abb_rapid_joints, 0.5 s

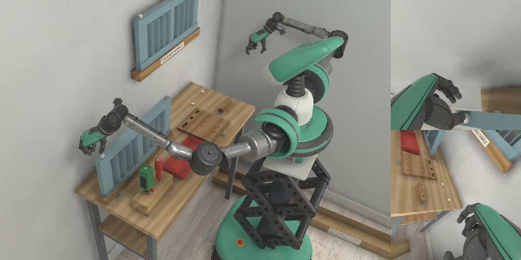R joints 48 109 -39 97 -45 68 123, 401 -479 227, 1 -1 -100, 70 71 0, 41, tips 16 9 116, 15 85 118, 6 43 74, -9 40 66, -21 39 59. L joints 104 66 -74 58 68 -76 20, 588 590 271, -2 -1 -100, -87 -50 2, 23, tips 15 -28 125, 23 -67 126, 6 -66 125, -10 -40 66, -22 -39 59. Torso joints 237. Base. Camera -174 1272 1291, 34 -65 -68, -86 -50 6
T_ROB_R: MoveAbsJ [48.0,109.3,-39.2,97.0,-45.4,68.1,123.2], vmax, fine, tool0;
T_ROB_R: g_MoveTo 40.5;
T_ROB_R: Set_thumb [15.5,8.6,116.3];
T_ROB_R: Set_index [15.1,84.9,117.7];
T_ROB_R: Set_middle [6.0,43.4,74.2];
T_ROB_R: Set_ring [-9.4,40.4,65.6];
T_ROB_R: Set_little [-21.4,38.8,59.1];
T_ROB_L: MoveAbsJ [104.2,65.8,-74.1,58.1,68.1,-76.2,20.1], vmax, fine, tool0;
T_ROB_L: g_MoveTo 23.3;
T_ROB_L: Set_thumb [14.7,-28.2,124.9];
T_ROB_L: Set_index [23.4,-66.8,125.9];
T_ROB_L: Set_middle [5.8,-66.0,125.5];
T_ROB_L: Set_ring [-9.9,-40.4,66.2];
T_ROB_L: Set_little [-21.8,-38.9,59.4];
Set_torso [237.2];
Set_base [0.0,0.0,0.0];

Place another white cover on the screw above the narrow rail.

T_ROB_R: MoveAbsJ [47.8,109.1,-39.1,96.9,-45.6,68.1,123.3], vmax, fine, tool0;
T_ROB_R: g_MoveTo 40.3;
T_ROB_R: Set_middle [6.0,43.4,74.3];
T_ROB_R: Set_ring [-9.5,40.5,65.6];
T_ROB_R: Set_little [-21.3,38.8,59.2];
T_ROB_L: MoveAbsJ [106.4,65.6,-76.6,57.6,68.7,-76.0,20.1], vmax, fine, tool0;
T_ROB_L: g_MoveTo 24.8;
T_ROB_L: Set_thumb [14.6,-27.2,125.0];
T_ROB_L: Set_index [23.4,-66.9,125.9];
T_ROB_L: Set_middle [5.7,-66.1,125.4];
T_ROB_L: Set_ring [-10.0,-39.9,65.4];
T_ROB_L: Set_little [-21.6,-38.8,59.4];
Set_torso [238.1];
Set_base [0.0,0.1,0.0];
